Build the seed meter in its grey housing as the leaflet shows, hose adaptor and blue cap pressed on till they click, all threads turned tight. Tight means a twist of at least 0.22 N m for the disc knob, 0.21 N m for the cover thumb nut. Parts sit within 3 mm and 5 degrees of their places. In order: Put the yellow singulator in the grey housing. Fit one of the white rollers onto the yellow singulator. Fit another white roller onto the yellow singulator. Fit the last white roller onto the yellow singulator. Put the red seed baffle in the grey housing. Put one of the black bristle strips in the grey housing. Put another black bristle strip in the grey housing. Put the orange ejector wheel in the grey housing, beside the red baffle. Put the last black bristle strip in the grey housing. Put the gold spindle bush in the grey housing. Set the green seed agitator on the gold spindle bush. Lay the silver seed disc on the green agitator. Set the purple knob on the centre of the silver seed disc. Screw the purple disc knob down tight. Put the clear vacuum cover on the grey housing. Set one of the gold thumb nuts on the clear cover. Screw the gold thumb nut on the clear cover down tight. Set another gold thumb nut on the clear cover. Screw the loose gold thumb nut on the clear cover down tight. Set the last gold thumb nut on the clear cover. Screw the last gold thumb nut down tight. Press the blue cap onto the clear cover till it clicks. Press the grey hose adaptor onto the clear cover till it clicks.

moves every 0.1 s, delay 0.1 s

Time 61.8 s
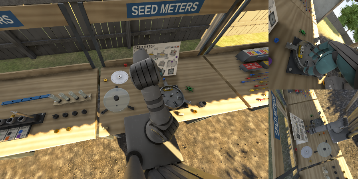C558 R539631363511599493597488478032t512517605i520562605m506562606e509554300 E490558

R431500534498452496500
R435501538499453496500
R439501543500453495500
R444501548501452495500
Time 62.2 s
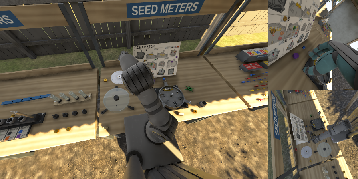C558 R515630375519598499592483534032t512517605i520562605m506562606e503555296 E490558

R448501554502452496500
R452508559502452496500
R456518563503452497500
R460534567503452497500
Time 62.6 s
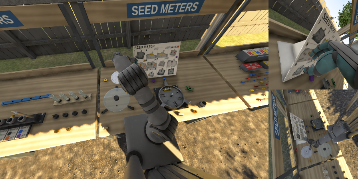C558 R495633397521597514552477582032t512517605i520562605m506562606e499561300 E490558

R463548570504452498500
R467558571504454498500
R471559568504457499500
R479549555504466500500
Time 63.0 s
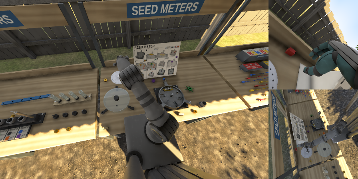C558 R482650421514595527501473596032t512517605i520562605m506562606e499577315 E490558

R487535539503476501500
R495519522503487502500
hold
hold
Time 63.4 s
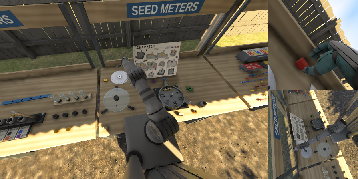C558 R478659430507595531481471594032t512517605i520562605m506562606e504588324 E490558

hold
hold
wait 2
R502499500
hold
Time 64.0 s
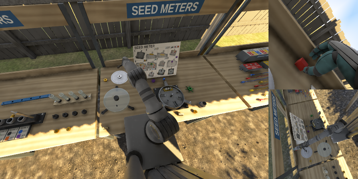C558 R478660431506595532480470593032t512517605i520562605m506562606e504589324 E490558

R502499500
hold
hold
R501506501503506501500
R500511503506512503500
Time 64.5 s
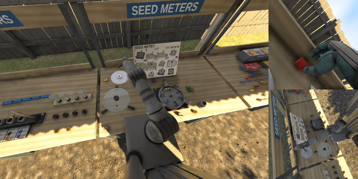C558 R478660431506595532481470593032t512517605i520562605m506562606e504588324 E490558

R498514504507511503500
R498512505
R500511504
R501511503
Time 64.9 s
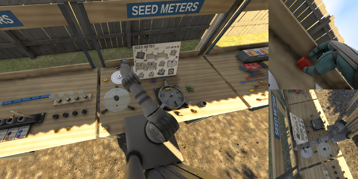C558 R478664433507592537492463593032t512517605i520562605m506561606e496597322 E490558

R501510502m499502500
R500509501
R501508501t500503500i500498500m500499500
Rt501507499m500497499
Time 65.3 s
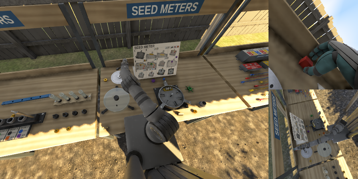C558 R477665433507592539492461592032t512517605i520562605m505560605e495600322 E490558

Rt501512498i500496500m501495499
Rt501507498i500498499m500499499
Rt500505499i500497500m500498500
R502502500t500503500i500497500m500498500
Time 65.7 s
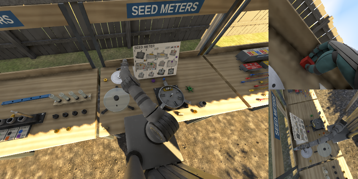C558 R478666433507592539492462592018t513526603i520558605m505555604e495600322 E490558

Rt500503500i500498500
Rt500505499i500497499m500497499
Rt500507498i500497499m500496499
Rt500508498i500496499m500495499
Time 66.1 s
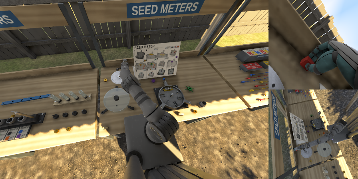C558 R478666433507592538492462592016t513527604i520556605m505555605e496599322 E490558

Rt500508498
Rt501509497i499496499m500494498
R502502499t501510497i499495499m500493498
R502501497
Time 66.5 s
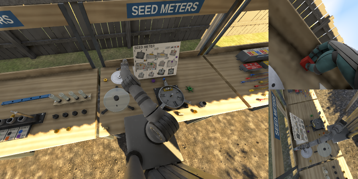C558 R478667433507592538492463592015t513528603i520556605m505554605e496599322 E490558

R502501493
R502501490
R502501488
R502501489
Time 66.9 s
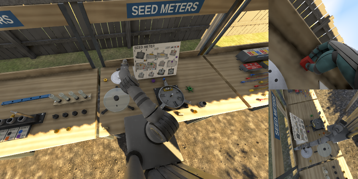C558 R478666430507592538492463592015t513528603i520555605m506554605e493598319 E490558

R502501491t500505499i500498500m500497499
Rt500501500i500501500m500500501
Rt500499500m500501500
Rt500498500i500502500m500502500
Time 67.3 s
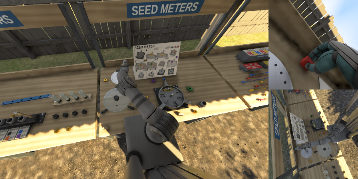C558 R478666428507592538492463592017t513527604i520557605m506556606e490597317 E490558

Rt500498500i500502500m500502499
Rt500497500i500503500m500502500
Rt500497500m500503500
Rt500496500i500501500
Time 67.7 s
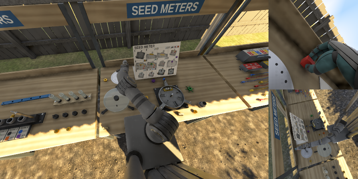C558 R478667428507592538492463593022t513524604i520559605m506558605e490597317 E490558

Rt500496500m500502500
Rt500496500
R502501500496500501500i500501500
R502502502489500503500t500498501
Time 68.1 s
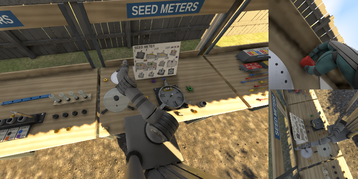C558 R478667428507592537492463593027t513520604i520560605m506560605e490597317 E490558

R502500505483500505500
R501497506480499506500e560496535
R502495506482499506500
R501497502487499505500
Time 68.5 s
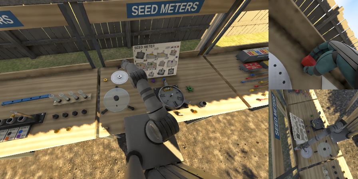C558 R478668429503598519493481598029t513518605i520561605m506560605e505593326 E490558

R501499500
hold
hold
hold
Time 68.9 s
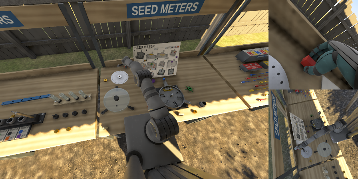C558 R479668429499599511493489599029t513518605i520561605m506560605e512596330 E490558

hold
hold
R500500500
hold
hold
R500499500
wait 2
Rt500506500i500496500m500496500
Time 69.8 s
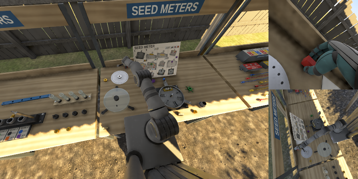C558 R478668429499599511493489599029t513518605i520561605m506560605e512596330 E490558

Rm500495500
Rt500506500i500496500m500495500
Rt500505500i500496500m500495500
Rt500505500i500496500m500495500
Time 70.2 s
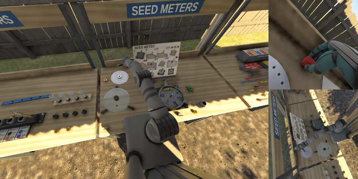C558 R478668429499599511493489599018t513525605i520556605m506555605e512596330 E490558

Rt500505500i500496500m500495500
Rt500501499i500499500m500499499
Rt500506498i500499500m499498499
Rt501512496i499496499m499495498
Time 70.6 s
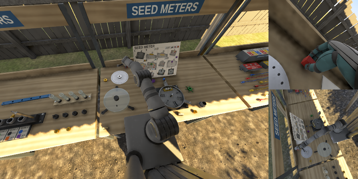C558 R478668429499599511493489599016t513526605i520554605m506553605e512596330 E490558

Rt501515495i499494498m499493497
hold
Ri499493498m500493497
hold
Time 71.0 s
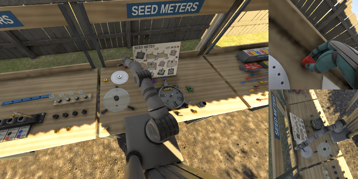C558 R478668429499599511493489599013t513527604i520554605m505553605e512596330 E490558

hold
R503493490500501500500
R507486479500502500500
R514472459500504500500
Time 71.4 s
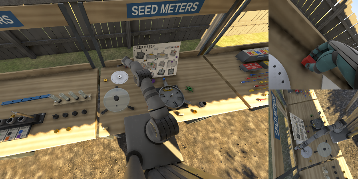C558 R479667427499599511493489599013t513527604i520554605m505553605e512595329 E490558

R521462444500505500500
R530452432500507500500
R537447428500508500500
R544446433499509500500
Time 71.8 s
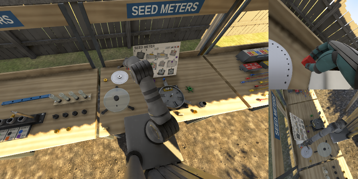C558 R486654409500599512499488599013t513527604i520554605m505553605e508570317 E490558

R550449441499509499500
R557460455498509499500
R564473467499509499500
R572491481499509499500
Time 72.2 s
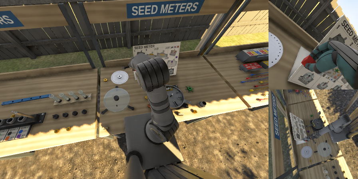C558 R506637388501599512511488599013t513527604i520554605m505553605e516548293 E490558

R578507492499509500500
R581524503499509500500
R581536510499509500500
R567536511500507499500
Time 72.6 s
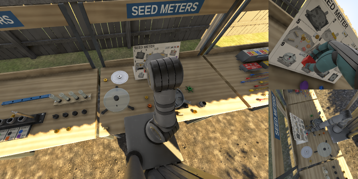C558 R533642387502599511522489597013t513527604i520554605m505553605e521548296 E490558

R550529509500505499500
R528516505
R513507503
hold
